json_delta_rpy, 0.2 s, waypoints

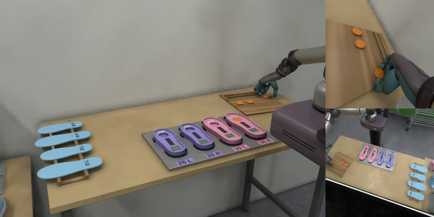R 644 -262 8, 0 -1 -100, 76 65 0, 17, tips 17 23 106, 17 67 108, 7 43 74, -10 40 66, -22 39 59. Base. Camera -457 739 555, 85 -35 -40, -38 -92 -1

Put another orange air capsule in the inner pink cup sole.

{"arm": {"position": {"x": -0.2, "y": 0.0, "z": 3.2}, "grip": 0.02, "thumb": {"thumb_x": 0.3, "thumb_y": 3.9, "thumb_z": -0.8}, "index": {"index_x": 0.8, "index_y": -2.4, "index_z": -1.4}, "middle": {"middle_x": 0.0, "middle_y": 0.0, "middle_z": -2.9}, "ring": {"ring_x": 0.0, "ring_y": 0.0, "ring_z": -2.9}, "little": {"little_x": 1.0, "little_y": 0.0, "little_z": -1.9}}, "base": {"forward": -0.2, "left": 0.0, "turn_left": 0.0}}
